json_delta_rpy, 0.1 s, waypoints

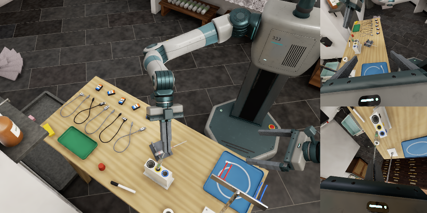R 769 -321 301, 63 32 -71, -62 75 -21, 3. L 632 -16 310, -9 -79 -61, -99 13 -1, 128. Camera 1141 -160 1133, -53 -26 -81, -41 91 -2

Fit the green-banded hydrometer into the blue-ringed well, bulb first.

{"right": {"position": {"x": 14.5, "y": -0.9, "z": -3.5}, "rotation": {"roll": 6.5, "pitch": 3.6, "yaw": -3.6}, "grip": 0.00}, "left": {"position": {"x": -0.3, "y": -0.6, "z": 0.0}, "rotation": {"roll": -0.1, "pitch": 0.0, "yaw": 0.0}}}
